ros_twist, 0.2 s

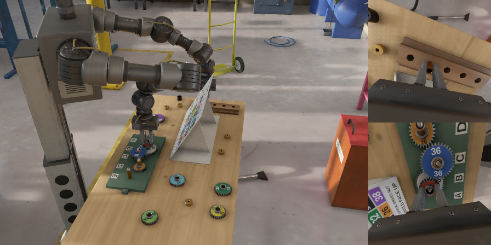R 287 -115 75, 0 0 -100, -94 33 0, 26. L 647 200 49, 0 1 -100, 95 -32 0, 15. Base. Camera 204 -1325 988, 17 81 -56, 97 -22 -2

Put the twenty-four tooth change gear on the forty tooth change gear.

right_twist: {linear: {x: 0.000, y: 0.000, z: -0.040}, angular: {x: 0.00, y: 0.00, z: 0.00}}
right_gripper: {position: 0.000}
left_twist: {linear: {x: 0.000, y: 0.000, z: 0.000}, angular: {x: 0.00, y: 0.00, z: 0.00}}
left_gripper: {position: 0.000}
cmd_vel: {linear: {x: 0.000, y: 0.000}, angular: {z: 0.00}}
